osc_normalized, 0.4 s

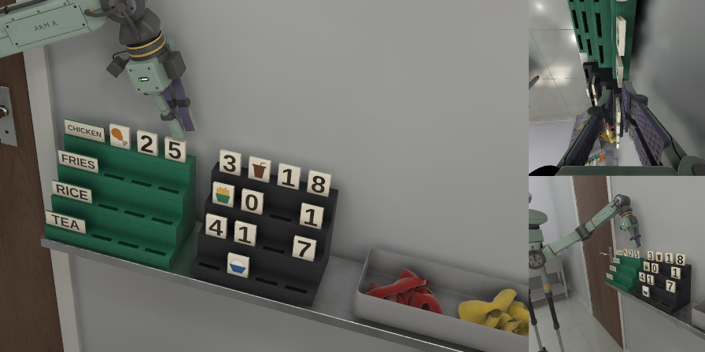R 822 162 1014, 30 -13 -94, 58 81 8, 14. Camera 553 -966 1782, 29 75 -60, 95 -32 6

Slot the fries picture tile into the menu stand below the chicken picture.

[0.255, -0.391, -0.087, 0.131, 0.242, 0.011, 0.77]
